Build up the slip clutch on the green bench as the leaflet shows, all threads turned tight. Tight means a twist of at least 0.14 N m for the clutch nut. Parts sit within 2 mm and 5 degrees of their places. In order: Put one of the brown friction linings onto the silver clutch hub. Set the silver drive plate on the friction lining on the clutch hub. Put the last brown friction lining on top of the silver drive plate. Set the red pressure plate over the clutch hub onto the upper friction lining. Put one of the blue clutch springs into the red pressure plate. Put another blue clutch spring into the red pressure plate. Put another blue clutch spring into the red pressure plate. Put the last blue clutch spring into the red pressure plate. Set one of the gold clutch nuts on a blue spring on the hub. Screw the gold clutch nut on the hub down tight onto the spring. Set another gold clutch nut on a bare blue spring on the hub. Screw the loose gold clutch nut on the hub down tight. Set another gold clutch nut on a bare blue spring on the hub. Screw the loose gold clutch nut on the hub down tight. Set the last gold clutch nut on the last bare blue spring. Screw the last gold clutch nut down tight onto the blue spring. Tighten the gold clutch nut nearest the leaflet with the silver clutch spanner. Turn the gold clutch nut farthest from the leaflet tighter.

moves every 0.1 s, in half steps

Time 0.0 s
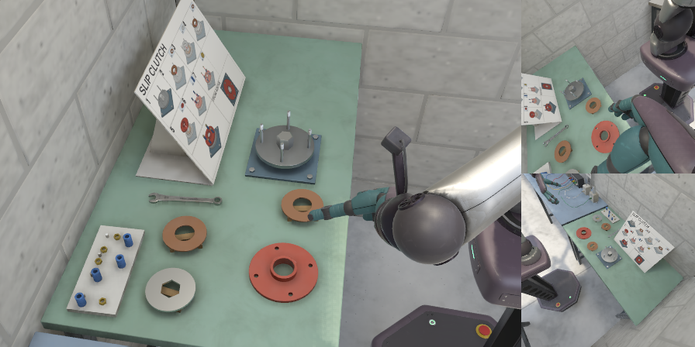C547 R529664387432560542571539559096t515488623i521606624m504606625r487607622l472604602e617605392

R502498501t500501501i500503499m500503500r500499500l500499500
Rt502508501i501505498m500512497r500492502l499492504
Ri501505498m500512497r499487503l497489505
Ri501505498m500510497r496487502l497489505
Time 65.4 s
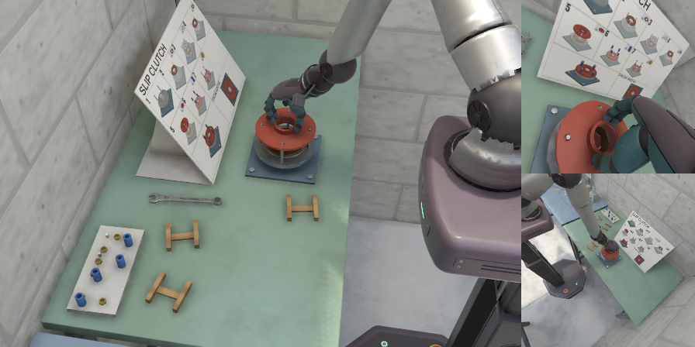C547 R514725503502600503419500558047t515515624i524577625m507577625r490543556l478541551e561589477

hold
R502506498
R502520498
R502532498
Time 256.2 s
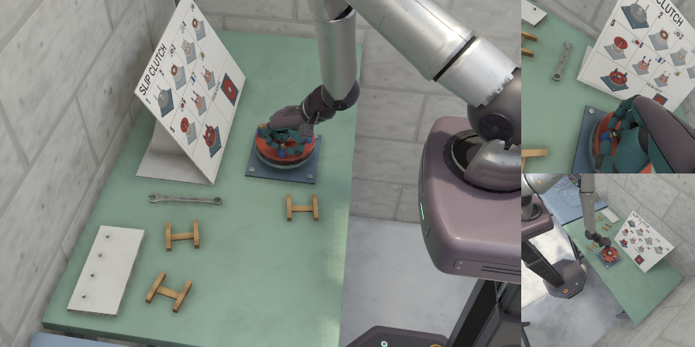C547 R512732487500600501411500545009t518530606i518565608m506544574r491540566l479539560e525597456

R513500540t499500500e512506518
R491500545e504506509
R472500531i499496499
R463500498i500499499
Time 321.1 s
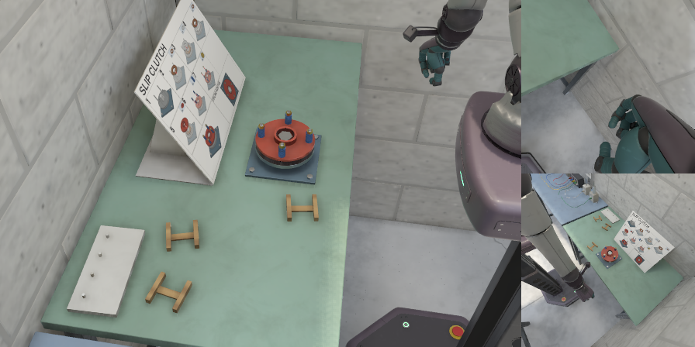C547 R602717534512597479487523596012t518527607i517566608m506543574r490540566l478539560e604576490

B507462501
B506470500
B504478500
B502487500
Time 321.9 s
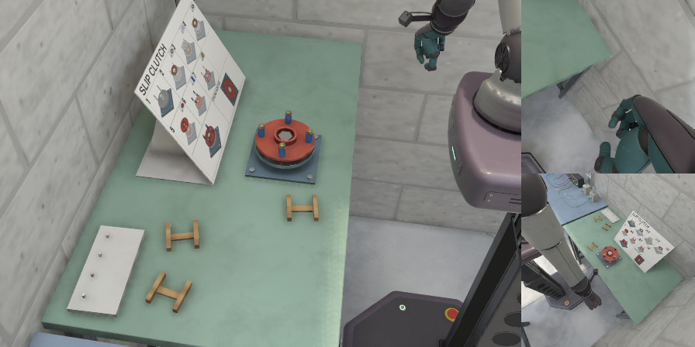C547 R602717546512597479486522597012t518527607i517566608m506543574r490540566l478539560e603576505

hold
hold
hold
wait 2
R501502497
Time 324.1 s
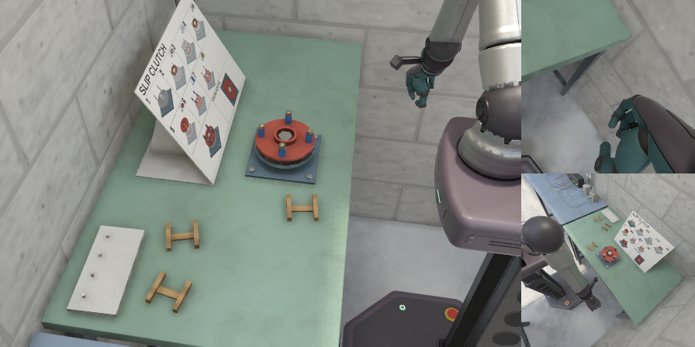C547 R602748547512597479486523596012t518527607i517566608m506543574r490540566l478539560e603607506

R499550498e500552500
R501550497e500550500
R502550499e500552500
R501550497e500552500
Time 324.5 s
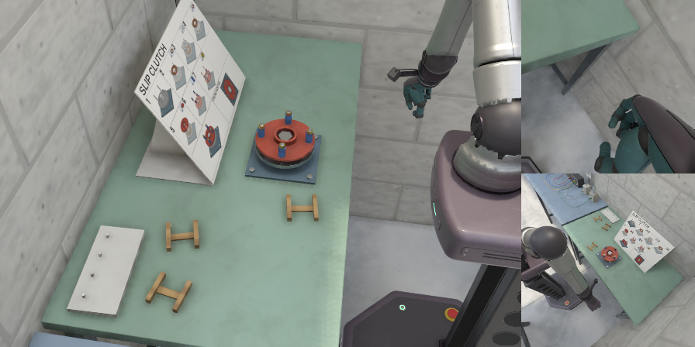C547 R602756547512597479486523596012t518527607i517566608m506543574r490540566l478539560e603615506

R499550498e500552500
R499550498e500550500
R499550498e500550500
R500550500e500550500
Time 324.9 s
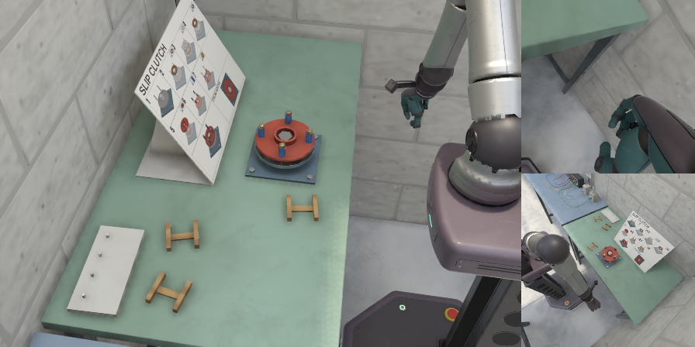C547 R602764547512597479486523596012t518527607i517566608m506543574r490540566l478539560e603624506

R502548499e500550500
R501548497e500550500
R501548497e500550500
R499548498e500550500
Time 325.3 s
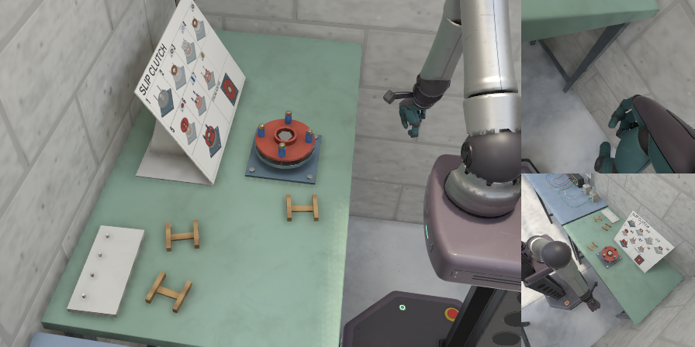C547 R602774547512597479486523596012t518527607i517566608m506543574r490540566l478539560e603633506

R499548498e500550500
R499548498e500550500
R501548497e499550498
R502550499e499552498
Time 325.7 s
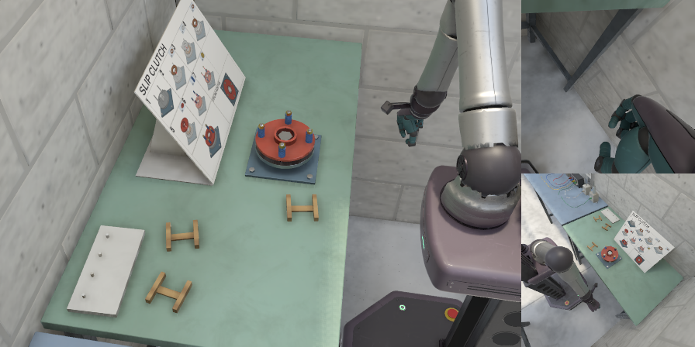C547 R602782546512597479486523596012t518527607i517566608m506543574r490540566l478539560e603641506

R502552499e499554498
R500556500e501556502
R499552498e500552500
R499552498e501554502
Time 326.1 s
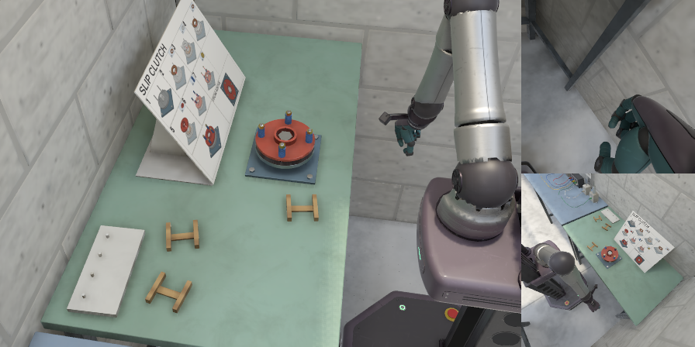C547 R602791547512597479486523596012t518527607i517566608m506543574r490540566l478539560e603651506

R499550498e500552500
R499552498e500552500
R502550499e500552500
R502550499e500550500
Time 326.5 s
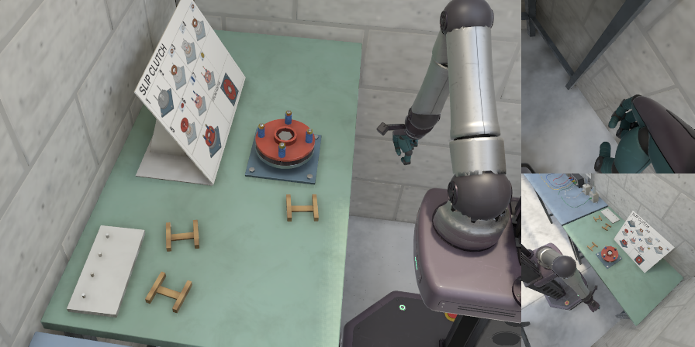C547 R602800547512597479486523596012t518527607i517566608m506543574r490540566l478539560e603660506

R502548499e500550500
R499548498e499550498
R499548498e499550498
R499546498e500548496
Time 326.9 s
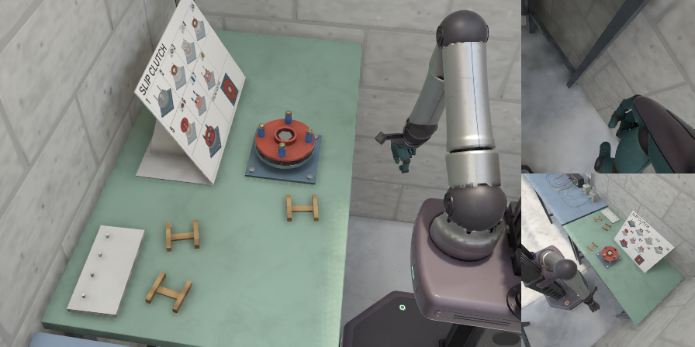C547 R602809547512597479486523596012t518527607i517566608m506543574r490540566l478539560e603668506

R499542498e501544493
R501534497e501538493
R501526497e500528496
R502518499e499520498
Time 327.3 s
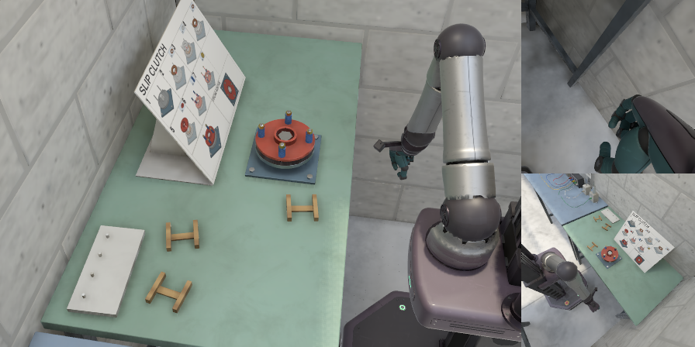C547 R602815546512597479486523596012t518527607i517566608m506543574r490540566l478539560e603675505

hold
hold
hold
hold
R499504498
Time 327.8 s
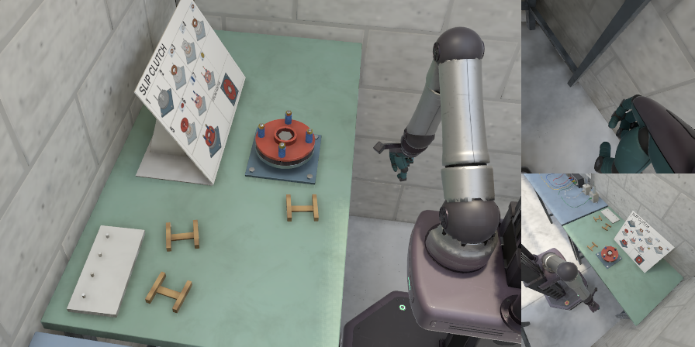C547 R602817547512597479486523596012t518527607i517566608m506543574r490540566l478539560e603676505

R499508498e501510502
R499516498e500516500
R500524500e500524500
R500530500e500532500
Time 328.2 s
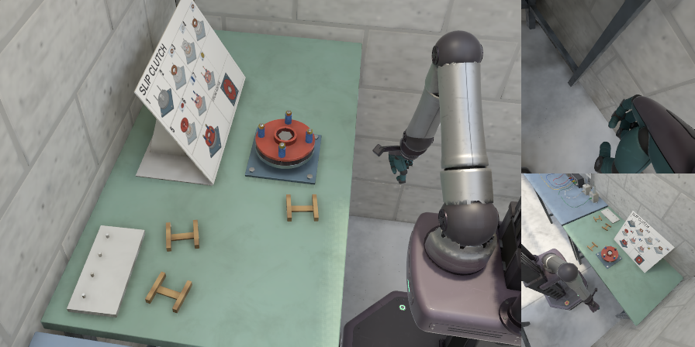C547 R602819546512597479486523596012t518527607i517566608m506543574r490540566l478539560e603679505

R500538500e500540500
R499546498e500548500
R501554497e501554502
R501560497e501560506
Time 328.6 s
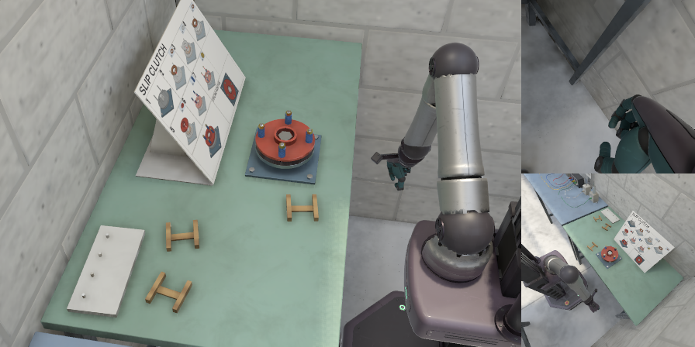C547 R602828546512597479486523596012t518527607i517566608m506543574r490540566l478539560e603686505

R502560499e501558506
R500556500e500556504
R500552500e501554502
R499550498e500552500
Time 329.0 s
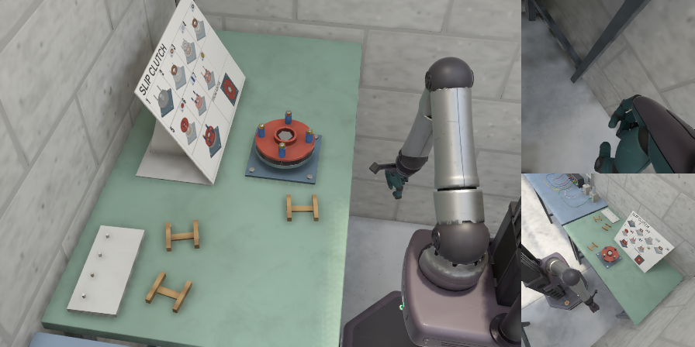C547 R602838547512597479486523596012t518527607i517566608m506543574r490540566l478539560e603696506

R499550498e500552500
R499552498e500552500
R500552500e500554500
R500552500e499552498
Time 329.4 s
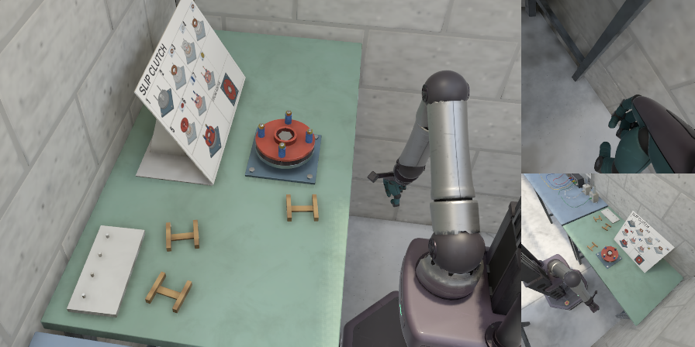C547 R602847547512597479486523596012t518527607i517566608m506543574r490540566l478539560e604705506

R500552500e499554498
R499554498e500554500
R501552497e500554500
R501554497e501554502
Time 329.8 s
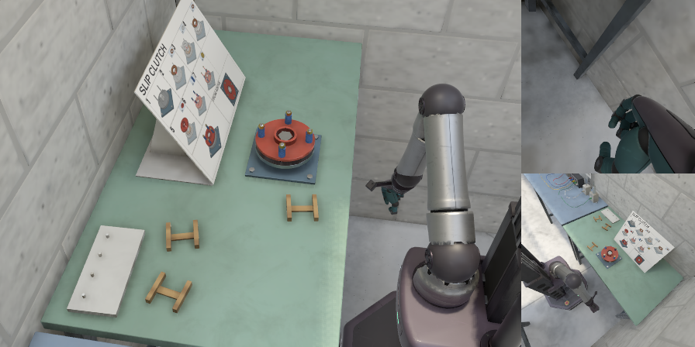C547 R602857546512597479486523596012t518527607i517566608m506543574r490540566l478539560e603714506

R502552499e500554500
R500552500e500554500
R500552500e500554500
R500552500e500554500
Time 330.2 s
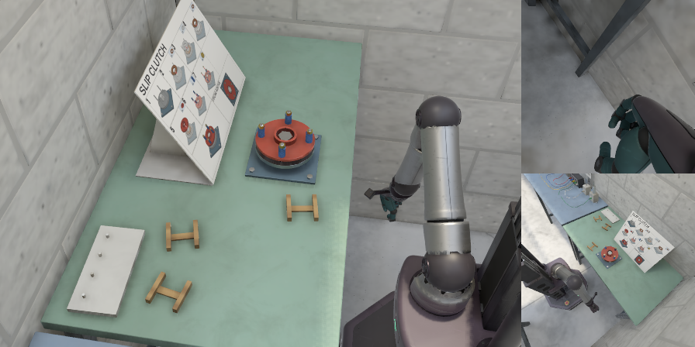C547 R602866546512597479486523596012t518527607i517566608m506543574r490540566l478539560e603724506

R500552500e500552500
R500550500e500552500
R499548498e500550500
R499548498e500550500
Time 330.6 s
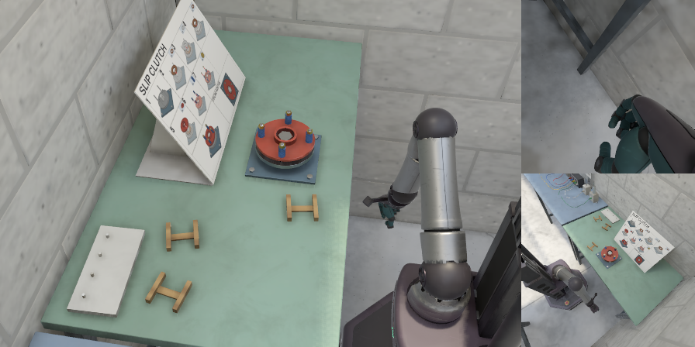C547 R602873547512597479486523596012t518527607i517566608m506543574r490540566l478539560e603732506

R499548498e500550500
R500548500e500550500
R502548499e499550498
R502550499e499552498
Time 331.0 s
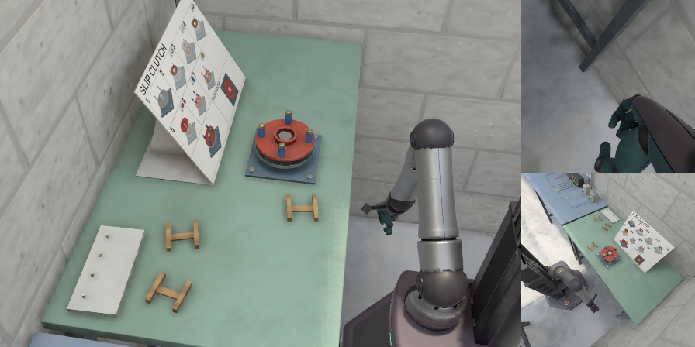C547 R602882547512597479486523596012t518527607i517566608m506543574r490540566l478539560e603741506

R500552500e500554500
R499554498e501554502
R500552500e501554502
R500552500e500552500
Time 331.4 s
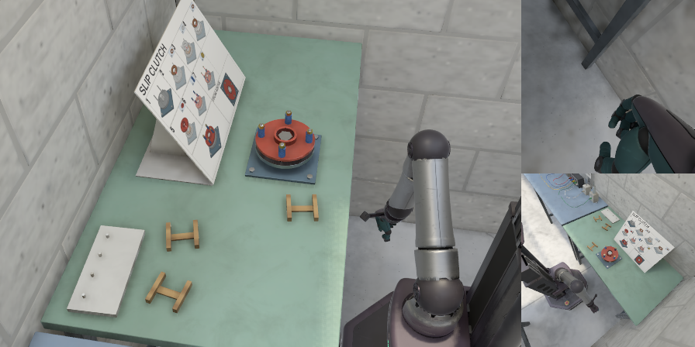C547 R602892546512597479486523596012t518527607i517566608m506543574r490540566l478539560e603750506

R500552500e500554500
R499554498e500554500
R499552498e500554500
R499550498e499552498
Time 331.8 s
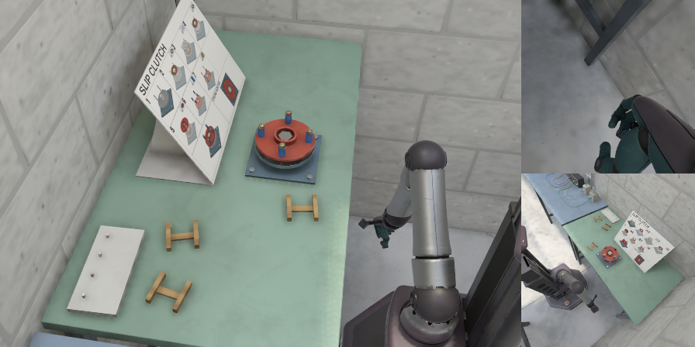C547 R602900546512597479486523596012t518527607i517566608m506543574r490540566l478539560e603759506

R500550500e500552500
R500550500e500552500
R502550499e500552500
R502548499e499550498
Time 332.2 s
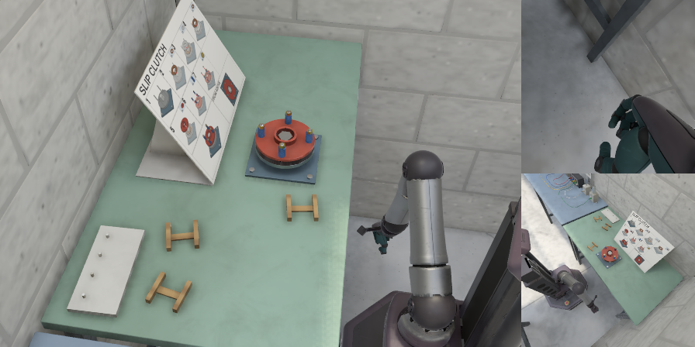C547 R602909546512597479486523596012t518527607i517566608m506543574r490540566l478539560e603768506

R502542499e499544494
R500534500e500538491
R500526500e499530494
R500518500e501520497
